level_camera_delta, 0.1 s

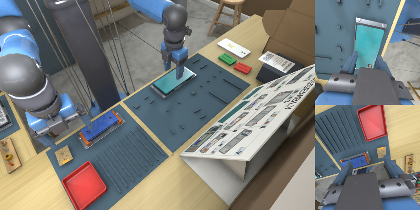R -259 446 243, 0 100 0, -84 0 -55, 94. L 41 521 558, 0 100 0, -66 0 76, 57. Base. Camera 581, -4 80 60, 100 4 0

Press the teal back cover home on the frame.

R499499501500500500500 L489454513500501500537 B500500500
